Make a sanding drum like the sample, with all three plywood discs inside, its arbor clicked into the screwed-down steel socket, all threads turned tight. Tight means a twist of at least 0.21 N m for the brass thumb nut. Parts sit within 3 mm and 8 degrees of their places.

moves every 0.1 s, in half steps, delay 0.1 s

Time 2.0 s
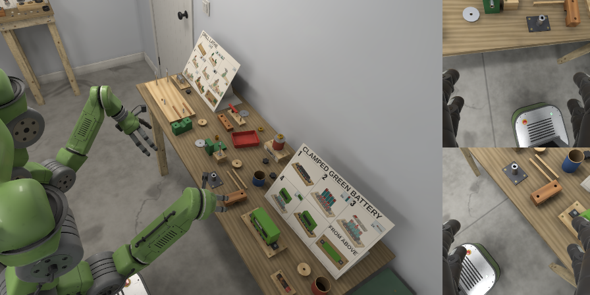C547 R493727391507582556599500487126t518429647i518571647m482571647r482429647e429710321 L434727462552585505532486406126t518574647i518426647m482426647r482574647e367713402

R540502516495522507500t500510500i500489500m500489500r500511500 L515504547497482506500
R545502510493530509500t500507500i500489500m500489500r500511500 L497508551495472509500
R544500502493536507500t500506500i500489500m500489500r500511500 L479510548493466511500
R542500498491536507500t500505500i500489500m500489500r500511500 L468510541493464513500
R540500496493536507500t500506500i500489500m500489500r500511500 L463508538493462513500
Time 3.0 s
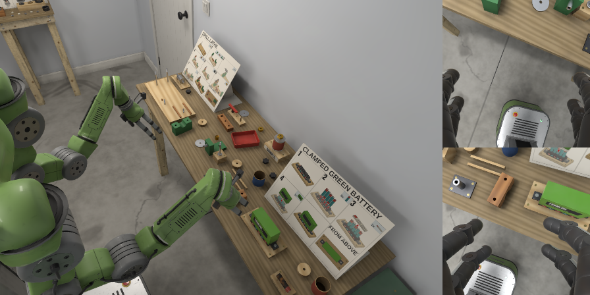C547 R516729393522590537577507437068t518455647i518540647m482540647r482460647e443704331 L425732485530594516577486437126t518574647i518426647m482426647r482574647e374710415

R543502490494536503500t500500499i500495499m500495499r500505499 L457510534499460508500
R543502490494536503500t500508499i500483497m500483497r500517497 L455510533501462508500
R545500490496538502500t500501500i500499500m500499500r500501500 L455510533499462510500
R545500490496538500500t500503500i500504500m500504500r500496500 L459510530495464511500
R545502488496538500500i500508501m500508501r500492501 L465508528493468511500
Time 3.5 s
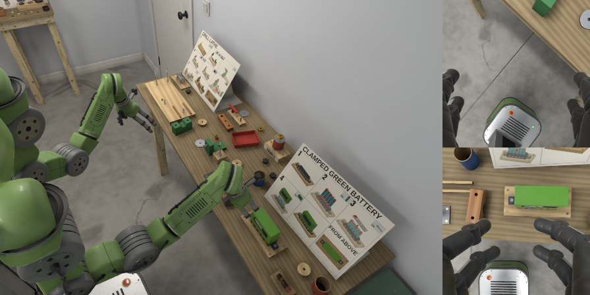C547 R528730391529593524552506415051t518463647i518530646m482530646r482470646e449700335 L414735494516596521594491467126t518574647i518426647m482426647r482574647e374710418

R545504488496536500500 L472508519493476509500
R545502486496536500500e530492519 L485502510e503492512
R545502484496538498500 L494498501498496502500e502496502
R546500481498538498500 Le502498500
R546502481498536498500
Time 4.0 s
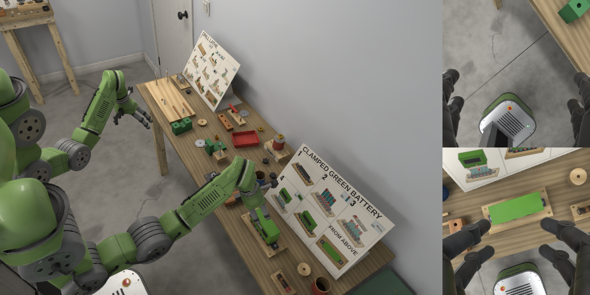C547 R541731387534594510521503402057t518463646i518536646m482536646r482464646e457697340 L409737498509598519598495481126t518574647i518426647m482426647r482574647e375708422

R544502482498536496500
R542502482498536496500 L500500498
R539502484498532496500
R529500485498524496500
R515498490
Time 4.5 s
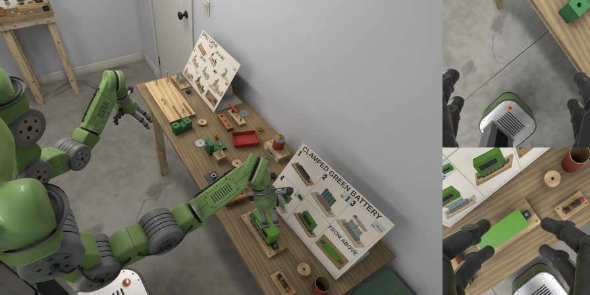C547 R552732383536593497491500400057t518463646i518536646m482536646r482464646e465692344 L409737498508598519598495481126t518574647i518426647m482426647r482574647e375708422

R504498496500504498500
hold
hold
hold
hold
R498498496
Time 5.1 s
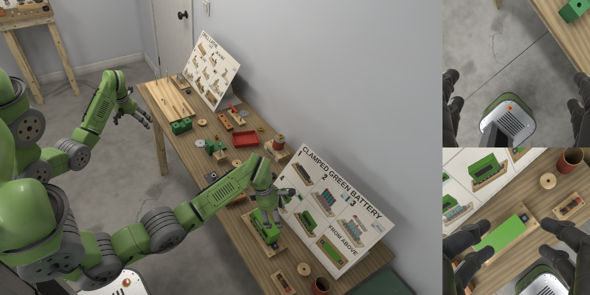C547 R553732382537593495488500401057t518463646i518536646m482536646r482464646e466691345 L409737498508598519598495481126t518574647i518426647m482426647r482574647e375708422

L498498496
hold
hold
hold
L500498498
B501503500
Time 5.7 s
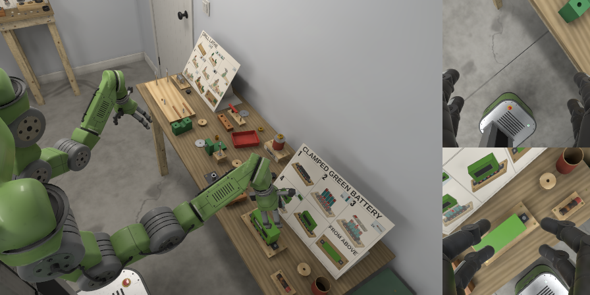C547 R553732382537593496488500401057t518463646i518536646m482536646r482464646e466691344 L409737498508598519598495481126t518574647i518426647m482426647r482574647e375708422

R498500498 B502509499
B503517498
B504525497
B506533497
B508539497
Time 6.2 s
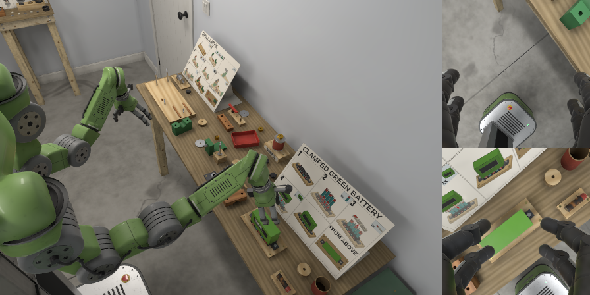C547 R551732387537593496487500401057t518463646i518536646m482536646r482464646e463691350 L408736504508598519598495481126t518574647i518426647m482426647r482574647e373708428

B509545496
B510550495
B511555494
B511559494
B512562494
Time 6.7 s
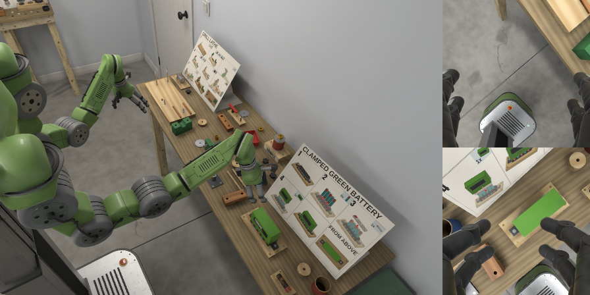C547 R542732408537593495486500401057t518463646i518536646m482536646r482464646e454691370 L401737527509598519598495479126t518574647i518426647m482426647r482574647e366708450

B512565494
B513567494
B513567493
B513567493
B513565493
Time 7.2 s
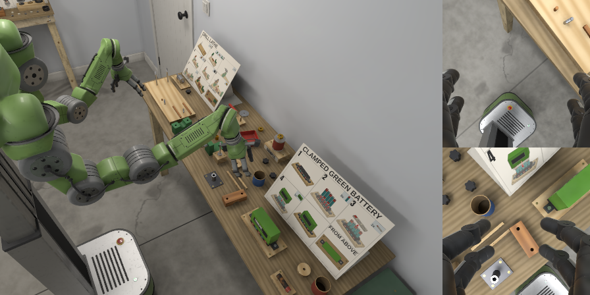C547 R530732436537593494483500401057t518463646i518536646m482536646r482464646e442691400 L392737559509598518597495477126t518574647i518426647m482426647r482574647e355708481

B512563494
B512560494
B511557495
B510552495
B509546496
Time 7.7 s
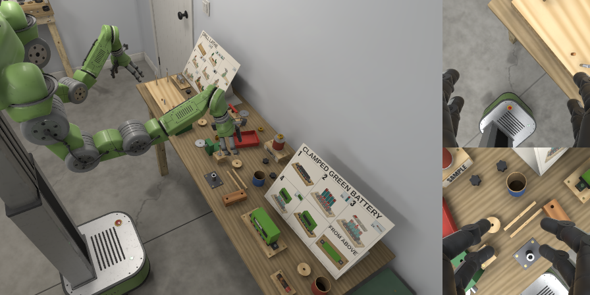C547 R520732463537593493481500402057t518463646i518536646m482536646r482464646e431691428 L384737588510598518597495475126t518574647i518426647m482426647r482574647e346708512

B508540496
B507534497
B505527497
B503519498
B502511499
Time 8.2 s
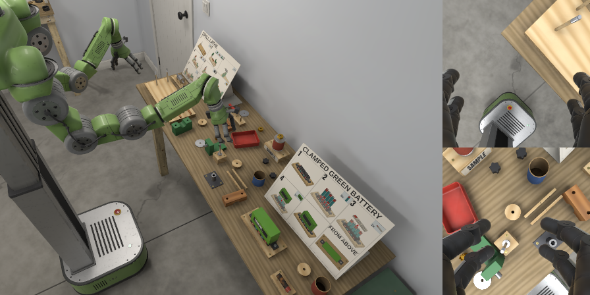C547 R514732478537593492480500402057t518463646i518536646m482536646r482464646e425691446 L380737605510598518596495473126t518574647i518426647m482426647r482574647e341708530

hold
hold
hold
hold
hold
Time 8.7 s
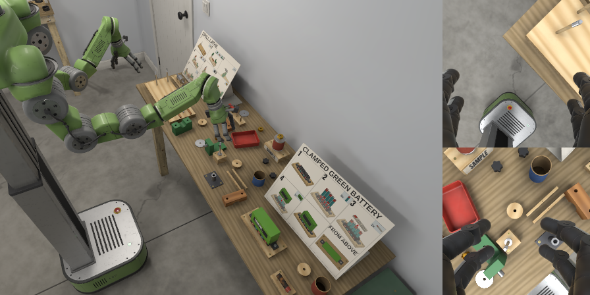C547 R514732478537593493480500402057t518463646i518536646m482536646r482464646e424691448 L380737606510598518596495473126t518574647i518426647m482426647r482574647e340708533

hold
R493506509t500503500i500498500m500498500r500502500
R488518517t500504499i500494499m500494499r500506499
R482534526500498500500t500502500i500498500m500498500r500502500
R481544530t500504499i500494499m500494499r500506499
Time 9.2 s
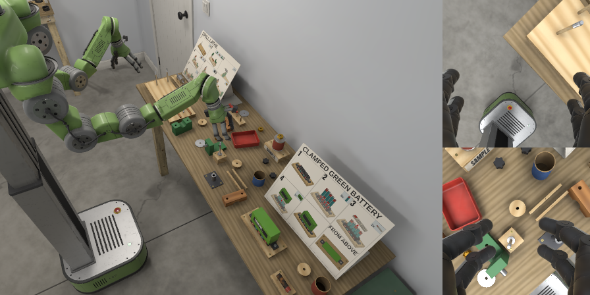C547 R513734482537593492480500402051t518466646i518533646m482533646r482467646e423692449 L380737606510598518596495473126t518574647i518426647m482426647r482574647e340708533

R486542521500498500500t500500501i500501501m500501501r500499501
R493534511
R496518502
hold
hold
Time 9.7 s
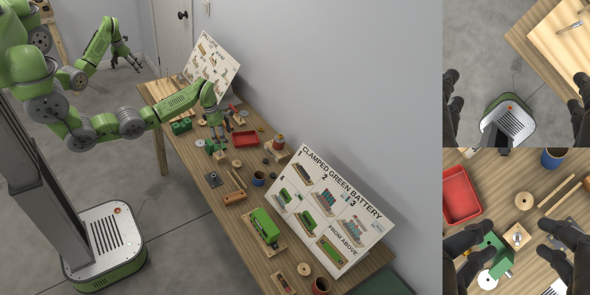C547 R510743486537593493481500402051t518466647i518533647m482533647r482467647e422695451 L380737606510598518596495473126t518574647i518426647m482426647r482574647e340708533

hold
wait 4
R500516496t500505500i500494500m500494500r500506500
R500538496
R499566494t500506500i500494500m500494500
R502582496t500506500i500494500m500494500r500506500
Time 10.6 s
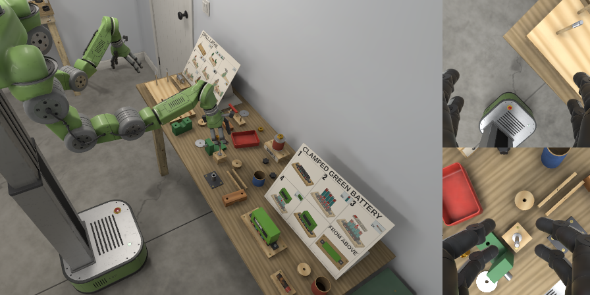C547 R510747485537593493481500402044t518470647i518529647m482529647r482471647e421696451 L380737606510598518596495473126t518574647i518426647m482426647r482574647e340708533

R500586496t500506500i500494500m500494500r500506500
R500576498t500506500i500494500m500494500r500506500
R498556500t500506500i500494500m500494500r500506500
R498536498t500506500i500494500m500494500r500506500
R498516498t500506500i500494500m500494500r500506500
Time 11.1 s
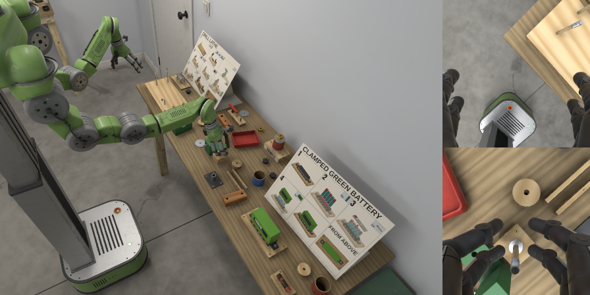C547 R511766485536593493481499402026t518479647i518521647m482521647r482479647e422701450 L380737606510598518596495473126t518574647i518426647m482426647r482574647e340708533

Rt500506500i500494500m500494500r500506500
R498500498t500506500i500494500m500494500r500506500
Rt500506500i500494500m500494500r500506500
Rt500506500i500494500m500494500r500506500
Rt500506500i500494500m500494500r500501500
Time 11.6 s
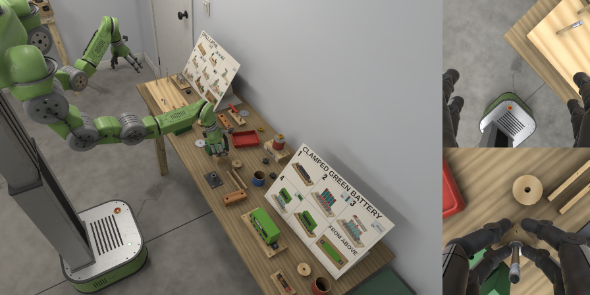C547 R511768485537593493481500402008t518489647i518512647m482512647r482487647e421702450 L380737606510598518596495473126t518574647i518426647m482426647r482574647e340708533

Rt500506500i500494500m500498499r500501499
Rt500503498i500494497m500492496r500508496
Rt500510494i500484491m500481490r500521490
Rt500512492i500481488m500477488r500525488
R498496498t500505497i500492496m500486494r500515494
R498486498t500500499i500499499m500492497r500509497
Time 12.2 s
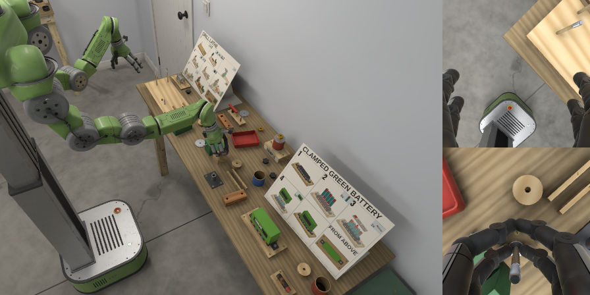C547 R511768485537593493481500402000t518495646i518505646m482511647r482487647e421702450 L380737606510598518596495473126t518574647i518426647m482426647r482574647e340708533

R498474498
R498460498t500500499i500499499
R498450498
R498450498t500501500i500498499
R498458496
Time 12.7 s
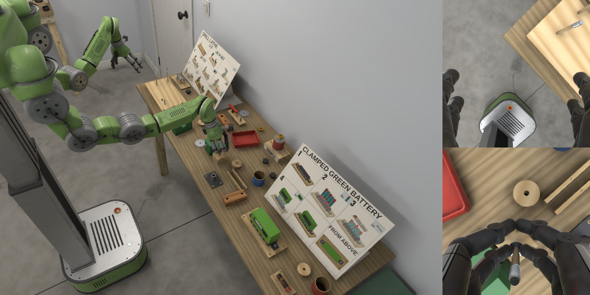C547 R511761485537593493481500402000t518493645i518507645m482511648r482487648e421700450 L380737606510598518596495473126t518574647i518426647m482426647r482574647e340708533

R492476485t500511496i500485493m500479490r500522490
R485490469t500514493i500481490m500475487r500526487
R469498447t500506497i500491496m500484493r500516493
R457496430t500499500i500499500m500492497r500508497
R448498421i500500499
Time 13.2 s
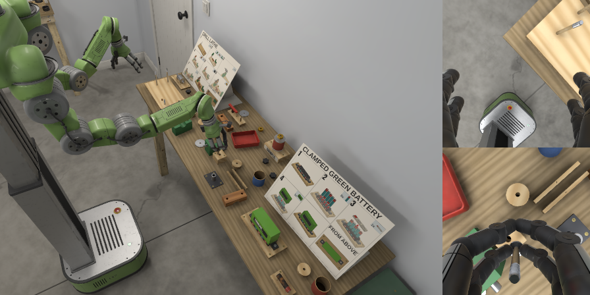C547 R508756480537593493481500402000t518494645i518505645m482511648r482488648e417702446 L380737606510598518596495473126t518574647i518426647m482426647r482574647e340708533

R446498419i500500499e441532453
R444500423i500499499e443528455
R449500433t500505497i500493497m500486494r500515494e446524463
R459500450t500515492i500479489m500473485r500528485
R470500465t500517491i500476486m500469482r500532482
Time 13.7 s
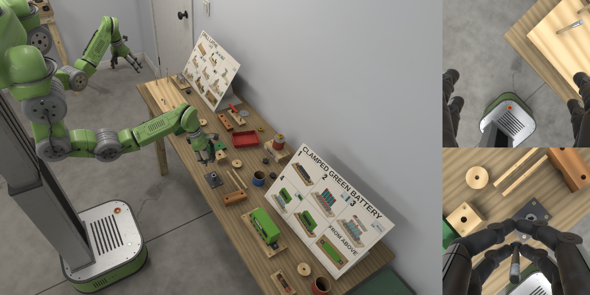C547 R494755461537593494482501402000t518493645i518506645m482511648r482488648e401709434 L380737606510598518596495473126t518574647i518426647m482426647r482574647e340708533

R484500481t500509495i500486493m500477489r500523489
Rt500502499i500496499m500487495r500513495
Rt500498501i500501501m500492497r500508497
Rt500499500i500502500
R498498498i500501500
